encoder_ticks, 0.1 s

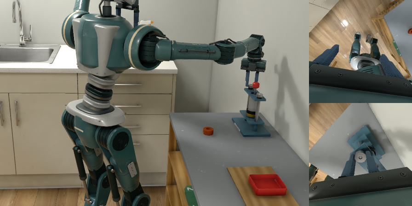R joints 86 40 -84 50 -95 91 166, 597 -388 1023, 0 -1 -100, 39 -92 1, 28. L joints 131 41 -82 122 -45 100 -92, 260 126 1270, 0 0 -100, 0 -100 0, 110. Torso joints 471. Base. Camera -1093 -1340 1626, 68 64 -36, 69 -72 4
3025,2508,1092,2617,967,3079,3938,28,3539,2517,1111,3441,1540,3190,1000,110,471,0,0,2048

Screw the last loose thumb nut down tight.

3025,2506,1092,2613,967,3080,3944,0,3539,2517,1111,3441,1540,3190,1000,110,471,0,0,2048
